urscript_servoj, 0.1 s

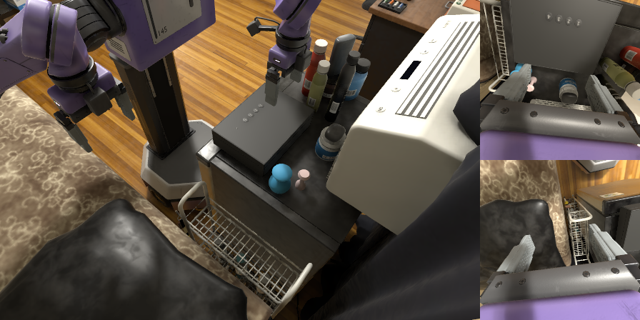R joints 138 91 74 121 36 161 143, 349 -394 1070, 0 0 -100, 0 100 0, 94. L joints 137 -8 41 68 3 -88 69, 530 -29 1023, 0 0 -100, 0 100 0, 94. Torso joints 689. Camera 792 -516 1525, -35 42 -84, 77 64 0
servoj([2.4151, 1.5863, 1.2857, 2.1126, 0.6203, 2.8151, 2.4917]) # right
rq_move(0) # right
servoj([2.3909, -0.1438, 0.7096, 1.1887, 0.0610, -1.5386, 1.1956]) # left
rq_move(0) # left
set_torso([0.689])

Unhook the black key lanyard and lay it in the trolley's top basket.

servoj([2.4172, 1.5842, 1.2879, 2.1101, 0.6130, 2.8264, 2.4821]) # right
servoj([2.3922, -0.1424, 0.7120, 1.1875, 0.0619, -1.5433, 1.1979]) # left
set_torso([0.666])
